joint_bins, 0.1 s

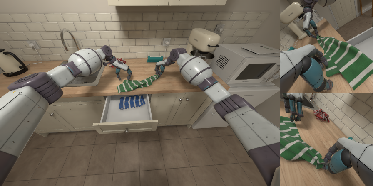R joints 79 35 -42 74 60 -69 -8, 907 -250 958, -1 0 -100, 86 50 -1, 0, tips 23 54 153, 30 74 154, 6 65 156. L joints 100 23 -77 53 108 -70 -64, 895 75 950, 0 1 -100, -7 100 1, 54, tips 21 -21 153, 30 -95 155, 6 -95 154. Torso joints 482. Base. Head -5 45. Camera 195 -7 1448, 70 -6 -71, -9 -100 0

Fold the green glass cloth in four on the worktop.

128 128 128 128 128 128 128 0 128 128 128 128 128 128 128 128 128 127 128 128 128 127 129 127 115 128 128 128 128 128 128 128 128 128 128 128 128 128 128 128
